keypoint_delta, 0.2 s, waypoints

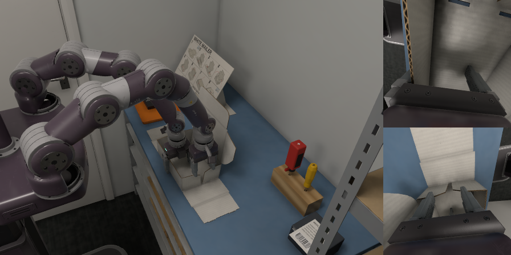R 57 868 837, 4 100 2, -89 4 -45, 64. L -40 943 927, 4 100 -2, 89 -2 46, 93. Base. Camera 956, 1 63 78, 100 -1 0

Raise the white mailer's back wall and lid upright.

R496514500496503498488497494 L504514505495506493486494490 B500501500
